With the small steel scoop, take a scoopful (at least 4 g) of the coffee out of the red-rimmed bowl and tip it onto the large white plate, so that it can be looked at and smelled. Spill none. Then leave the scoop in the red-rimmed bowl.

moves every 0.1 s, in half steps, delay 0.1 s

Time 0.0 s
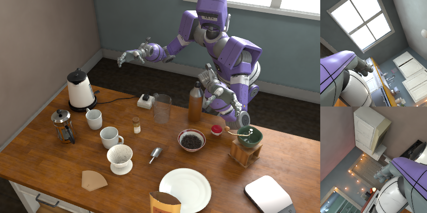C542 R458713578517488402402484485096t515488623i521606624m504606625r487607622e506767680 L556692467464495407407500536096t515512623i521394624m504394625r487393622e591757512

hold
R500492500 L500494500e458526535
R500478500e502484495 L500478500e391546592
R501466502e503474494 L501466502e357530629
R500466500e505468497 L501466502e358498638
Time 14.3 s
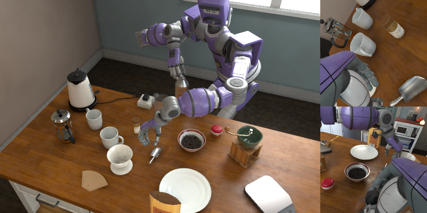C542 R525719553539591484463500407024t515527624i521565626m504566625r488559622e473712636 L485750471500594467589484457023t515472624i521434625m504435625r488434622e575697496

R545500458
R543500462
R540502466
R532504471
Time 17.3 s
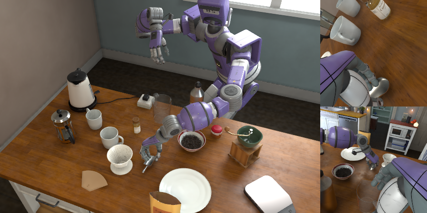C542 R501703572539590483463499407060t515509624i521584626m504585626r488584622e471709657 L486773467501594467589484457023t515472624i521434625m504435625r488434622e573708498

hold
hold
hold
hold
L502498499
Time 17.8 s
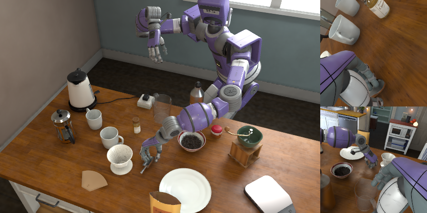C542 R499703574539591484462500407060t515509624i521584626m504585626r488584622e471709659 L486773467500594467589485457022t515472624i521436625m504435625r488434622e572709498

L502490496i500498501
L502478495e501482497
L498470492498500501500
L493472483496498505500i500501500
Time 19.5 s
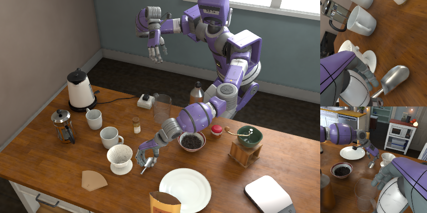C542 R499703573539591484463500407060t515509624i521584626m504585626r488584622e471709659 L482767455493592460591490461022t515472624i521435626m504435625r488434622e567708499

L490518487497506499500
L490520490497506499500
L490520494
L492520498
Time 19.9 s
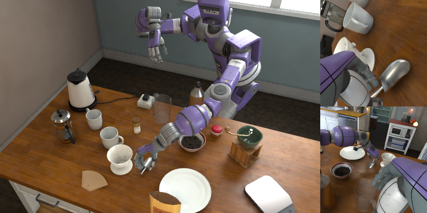C542 R499703573539591484462500407060t515509624i521584626m504585626r488584622e471709659 L479770452491591460589490456022t515472624i521435626m504435625r488434622e560711503

L495514498
L496510500
L500506500
hold
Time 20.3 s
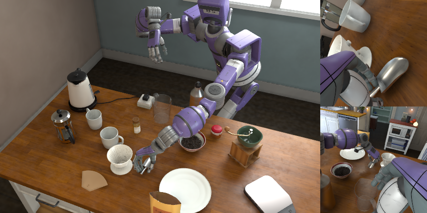C542 R499703573539591484462500407060t515509624i521584626m504585626r488584622e471709659 L478774452490591459589489456022t515472624i521435626m504435625r488434622e556713506

hold
R500500500
L500502500t500498500i500503500m500503500r500503500
L497504502t500495500i500506500m500505500r500505500
L493506504m500505500r500505500
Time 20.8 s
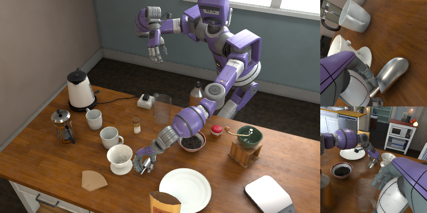C542 R499703573539591484463500407060t515509624i521584626m504585626r488584622e471709659 L478774452490591459589490456021t515472624i521436626m504435625r488435622e556713506

Lt500496500i500506500m500505500r500505500
Lt500496500i501506500m500505500r500505500
Lt500496500i501506500m500505500r500505500
Lt500496500i500507500m500506500r500505500
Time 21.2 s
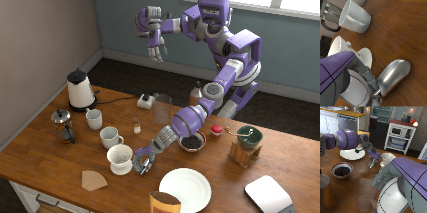C542 R499703574539591484463500407060t515509624i521584626m504585626r488584622e471709659 L477774453490591459589490456009t515466624i521443626m504442626r488441622e554713507

Lt500501500i500502500m500506500r500505500
Lt500496498i500504498m500501499r500507500
L503502498t501488496i500506497m500501498
L505494497t502479493i500507496m500501498
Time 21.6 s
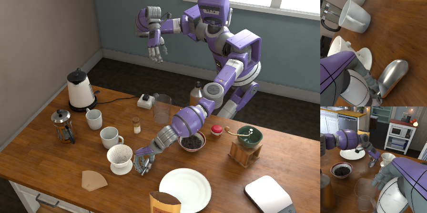C542 R499703574539591484462500407060t515509624i521584626m504585626r488584622e471709659 L477774453490591459589490456006t515468625i521448626m504447626r487448622e554713507

L511482499t503481494i500505497
L518472504t503486496i499505497
L524466509t502490497i498509496
L521468513
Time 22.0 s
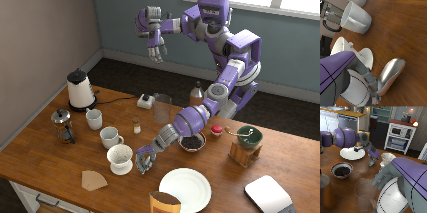C542 R499703573539591484463500407060t515509624i521584626m504585626r488584622e471709659 L479771453491591459589489456003t515463624i522445626m504445625r488451622e561711503

L512482509
L505494504
hold
hold
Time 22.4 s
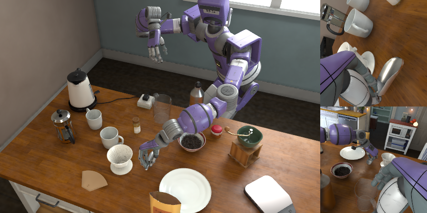C542 R499703573539591484462500407060t515509624i521584626m504585626r488584622e471709659 L482767455491591459589489456003t515463624i521445626m504445625r488451622e568709499

L499502507499500503500e509492495
L500504516498498504500
L502506529498494505500
L500510541498494508500
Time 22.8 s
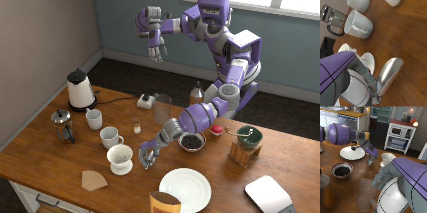C542 R499703573539591484463500407060t515509624i521584626m504585626r488584622e471709659 L482767456490590458589490456003t515463624i521445626m504445625r488451622e571708498

L502512552497492511500
L502514556497492511500t501489497i500511496
L503512549497494511500t502487496
L500514541499494510500t502486495i499513495m500503499
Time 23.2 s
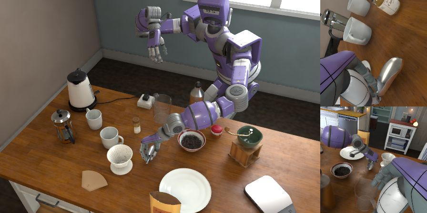C542 R499703573539591484463500407060t515509624i521584626m504585626r488584622e471709659 L482769466486588455592495462003t515463624i521445626m504445625r488451622e579707496

L501518527t502485494m500504498
L501520513501498502500t502488496i499511496m500503499
L500516504t502491497i499510496
L499510503m501502499
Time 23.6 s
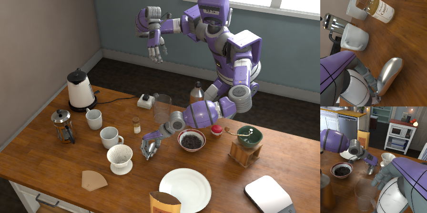C542 R499703573539591484463500407060t515509624i521584626m504585626r488584622e471709659 L483773473483587454594499465003t515463624i521445626m503445625r488451622e582707495

hold
hold
hold
Lt501495499i500505499m500501500
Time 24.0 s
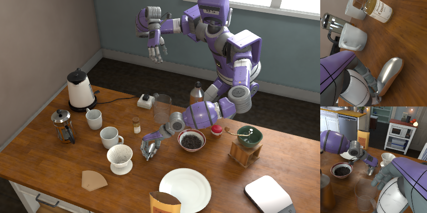C542 R499703573539591484463500407060t515509624i521584626m504585626r488584622e471709659 L482774473483587454594500465003t515464624i520445626m504445625r488451622e582708495

L501498497501500497500t500499500i501500500m499500500
L501498497503500494500t500501500i500499500m500499500r500499500
L499498498505498493500t500501500i500498500m500498500r500498500
L496498498509498488500t500502500i499498500m500497500r500497500
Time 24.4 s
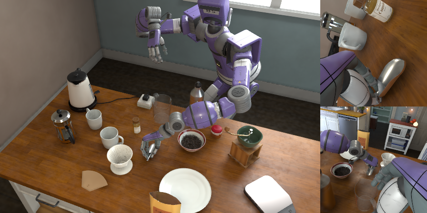C542 R499703573539591484462500407060t515509624i521584626m504585626r488584622e471709659 L483774473485588455594498465005t515465624i521444626m504445625r488451622e581708495

L495498496512498481500t500503500i499497500m500497500r500496500
L496498498515498478500t500508499i500490499m500492500r500488500
L496498498516498479500t500507500i500492499m500492500
L496500498512498484500t500503500i501494499r500492499
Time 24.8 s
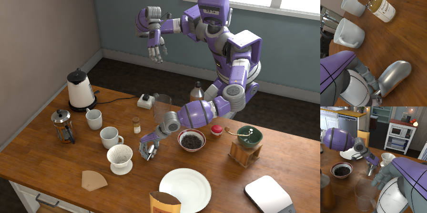C542 R499703573539591484462500407060t515509624i521584626m504585626r488584622e471709659 L482774472497593463593489466013t515468624i520440626m504441625r488446622e574707497

L497500499506500490500r500493500
L500500500502500496500
hold
Lr500499500
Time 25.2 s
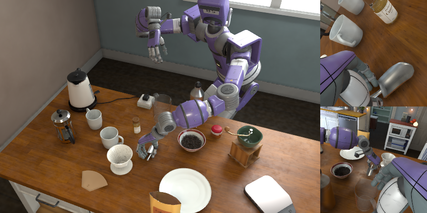C542 R499703573539591484463500407060t515509624i521584626m504585626r488584622e471709659 L482774472505595469592484465022t515472624i521434625m504435625r488435621e569707499

hold
Li500501500
hold
hold
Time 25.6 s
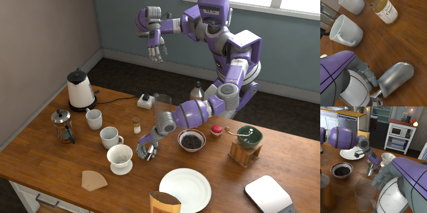C542 R499703573539591484462500407060t515509624i521584626m504585626r488584622e471709659 L482774472505595469592484465022t515471624i521435625m504435625r488434621e569707499

hold
L501502497503500498500t500496500i500504500m500504500r500505500
L502504495505500497500
L502504496t500496500i500504500m500504500r500505500
Lt500496500i500504500m500504500r500505500
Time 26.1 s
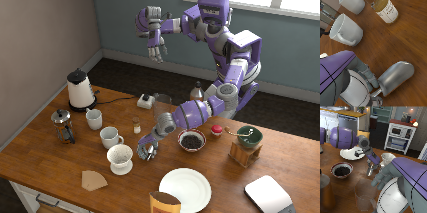C542 R499703573539591484462500407060t515509624i521584626m504585626r488584622e471709659 L482774472506596471592484465016t515469624i521438625m504437625r488437622e568708499

Lt500496500i500504500m500504500r500505500
Lt500496500i500504500m500504500r500505500
Lt500496500i500504500m500504500r500505500
Lt500501500i500504500m500500501r500505500
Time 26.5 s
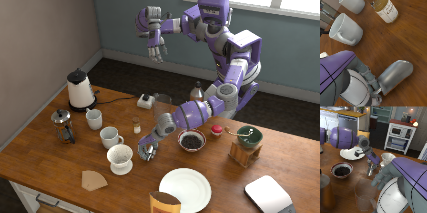C542 R499703573539591484463500407060t515509624i521584626m504585626r488584622e471709659 L483774472506596471592484465008t515465624i521442625m504441625r487443622e568708499

L500498500t500496499i500501500m500501500r500503500
L500492500t501489496i500504498m500502498
L500482500t502482494i500506497m500504498e501484497
L498470501t502483494i499509497m500504498
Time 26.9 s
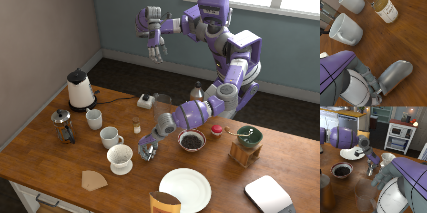C542 R499703573539591484463500407060t515509624i521584626m504585626r488584622e471709659 L483774472506596471592484465007t515464624i521443626m504442626r487447622e568708499

L500468500t501490497i499507498r500502499
L499470498r500503499
L499482498i500508497
Lt500490497
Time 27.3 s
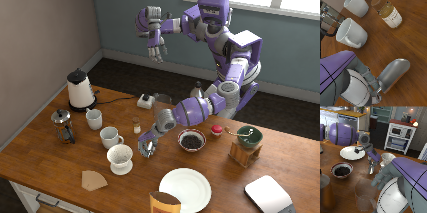C542 R499703573539591484463500407060t515509624i521584626m504585626r488584622e471709659 L483767472506596471592484465005t516463624i521443626m503442625r487448621e569704498

Lr501500500
hold
L503498501
L512490498497498502500
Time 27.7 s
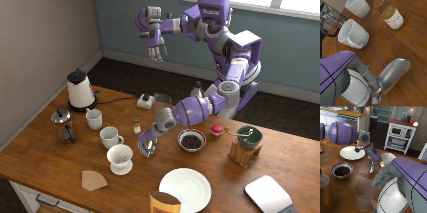C542 R499703573539591484463500407060t515509624i521584626m504585626r488584622e471709659 L483766471506596471592484465005t515463624i521444625m504443625r488449621e569704498

L527478494489496504500
L551460489480492509500
L574446488473490513500t500488496m501503499
L585442488468488513500t500486495i499508497
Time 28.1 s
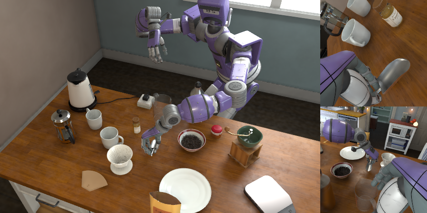C542 R499703573539591484463500407060t515509624i521584626m504585626r488584622e471709659 L488762470504593463594484469005t515463624i521444625m504443625r488449621e579700495

L587446492468488513500t501485494i499509496r500501499
L587452492467488514500t501484494i499510496m500504498
L588462494467490514500
L591472494467488514500
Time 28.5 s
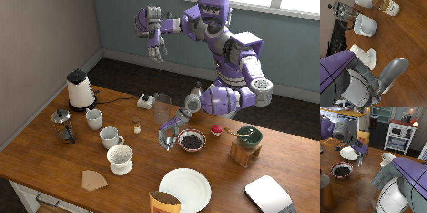C542 R499703573539591484463500407060t515509624i521584626m504585626r488584622e471709659 L507750467498582442598489481004t515462624i521443625m504443625r488449621e604697493

L588482496466488513500
L585488495467488512500
L579494497470490512500
L559496499475492509500
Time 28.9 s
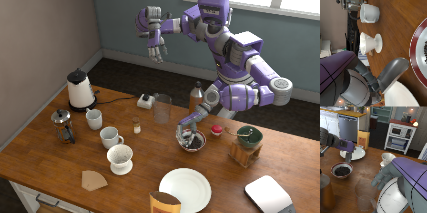C542 R499703573539591484463500407060t515509624i521584626m504585626r488584622e471709659 L526744465497564423600496492004t515462624i521443625m504443625r488449621e625700499

L537498500485494506500
L516502500
L506502499497500499500t500490497i499508497m500503499r500499500
hold
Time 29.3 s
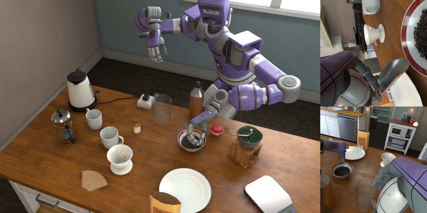C542 R499703573539591484463500407060t515509624i521584626m504585626r488584622e471709659 L536743465497554416600500497004t515462624i521443625m504443625r488449621e634700503

hold
L498506504497498499500
L497514506
L495526512494496497500
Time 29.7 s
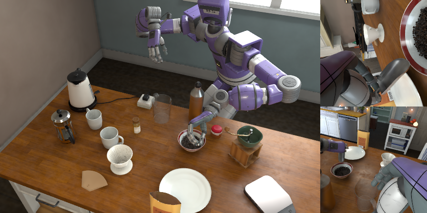C542 R499703573539591484463500407060t515509624i521584626m504585626r488584622e471709659 L536744465498553415600500497005t515463624i520444625m504443625r488448621e634700502

L495536516489494497500
L494538522489494497500
L495536524491496496500t501489496i500508497
L495532524m501503499
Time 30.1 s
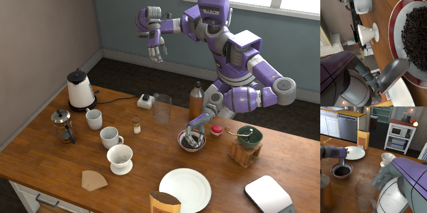C542 R499703573539591484462500407060t515509624i521584626m504585626r488584622e471709659 L535751468502548412600498501005t514463624i520444625m504443625r488448621e628702500

L498528524
L498522524t501490497
L497520523
L498518522506500499500e485498495
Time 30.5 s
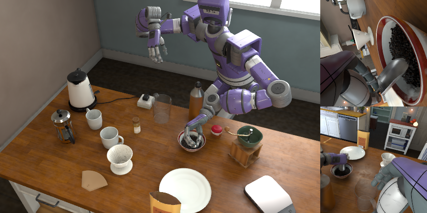C542 R499703573539591484462500407060t515509624i521584626m504585626r488584622e471709659 L534756473503545411600497502005t515463624i521444625m504442625r488448621e624703498

L500514521510498501500
L497508520513500502500
L497508520517500502500
L499504514519500501500
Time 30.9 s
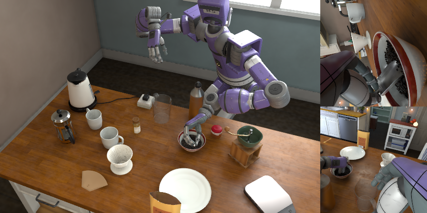C542 R499703573539591484463500407060t515509624i521584626m504585626r488584622e471709659 L534760478503551414600497502005t514463624i521444625m505442625r488448621e622703497

L500500512522500502500
L499496507524500502500
L500496504527500503500
L500496500529500502500t503489497
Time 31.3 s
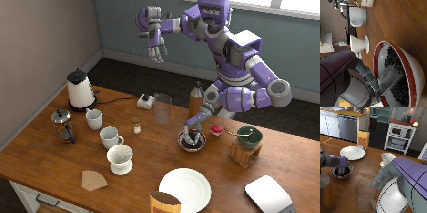C542 R499703573539591484463500407060t515509624i521584626m504585626r488584622e471709659 L534761481503564423600498502005t514463624i521444625m505442625r488448621e624702498

L500496496531500503500
L500496491533500502500
L501498490533500502500
L502500487532500505500
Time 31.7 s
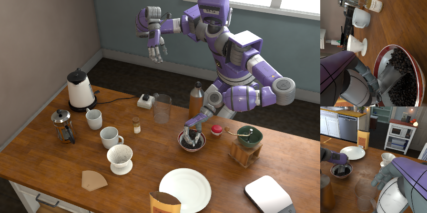C542 R499703573539591484462500407060t515509624i521584626m504585626r488584622e471709659 L534760481501580440600499501005t515463624i521444625m505442625r488448621e628701500

L504500486533500506500t502489496
L504496486533500506500
L503494485532500507500
L501490486531500506500
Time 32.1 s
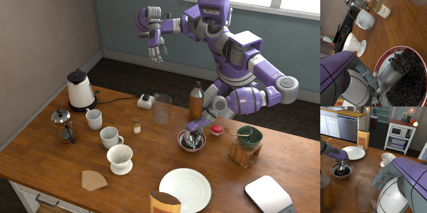C542 R499703573539591484462500407060t515509624i521584626m504585626r488584622e471709659 L534761479498592462600503502005t515463624i521444625m505442625r488448621e632700501

L502488487532500505500
L500484488532500505500t502488496
L501484490531498503500
L501486493531498501500t502490496m499502499
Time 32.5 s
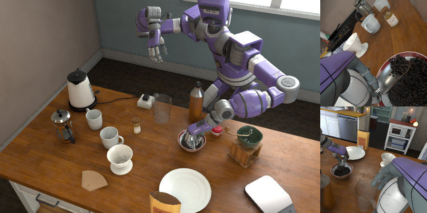C542 R499703573539591484462500407060t515509624i521584626m504585626r488584622e471709659 L534758477494599485600507503005t515463624i521444625m505442625r488448621e632700501

L501490493529500502500
L501494493523500503500
L500496496514500501500
hold
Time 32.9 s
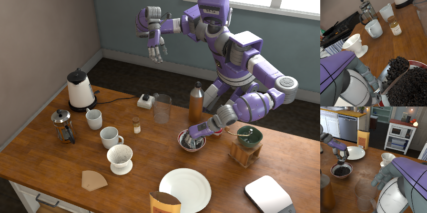C542 R499703573539591484462500407060t515509624i521584626m504585626r488584622e471709659 L534756476492600505600508505005t515463624i521444625m504443625r488448621e629699500

hold
hold
hold
L500500500501500502500
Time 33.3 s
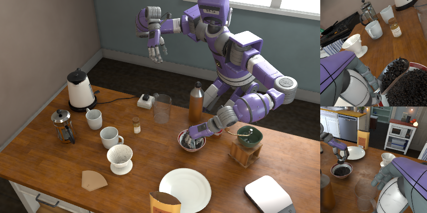C542 R499703573539591484462500407060t515509624i521584626m504585626r488584622e471709659 L534755476492599507600508505005t515463624i521444625m503443625r488448621e629699500

hold
hold
hold
hold
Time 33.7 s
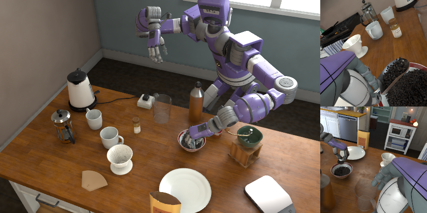C542 R499703573539591484463500407060t515509624i521584626m504585626r488584622e471709659 L534755476491599508600509505005t515463624i521444625m503443625r488448621e629699500

hold
hold
L502498495500498500500
L503498485500494500500
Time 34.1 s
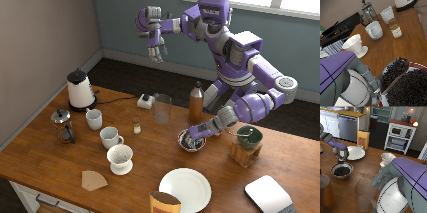C542 R499703573539591484463500407060t515509624i521584626m504585626r488584622e471709659 L534755476491599508600509505005t515463624i521444625m503443625r488448621e629699500

L503494469498488501500
L502490455497484502500
L503488441496478500500
L504486431497474502500
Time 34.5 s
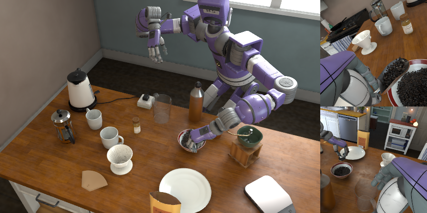C542 R499703573539591484462500407060t515509624i521584626m504585626r488584622e471709659 L535754468490599505598509515005t515463624i521444625m503443625r488448621e629699500

L506486425495472503500
L504488422495472503500
L503498425495472503500t502489497
L504506426495470503500
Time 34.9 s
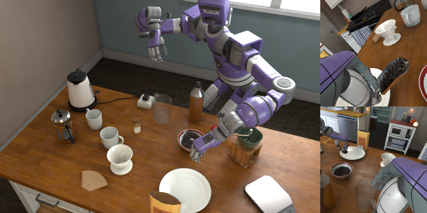C542 R499703573539591484462500407060t515509624i521584626m504585626r488584622e471709659 L536751451487599500593512535005t515463624i521444625m503443625r488448621e626699499

L504514431495472503500t502487496i500509496m501503499
L503524432497472502500t502486495i500510496e472498488
L503532432497472502500t502485495e465496488
L501530433494474501500i499510496m500504499
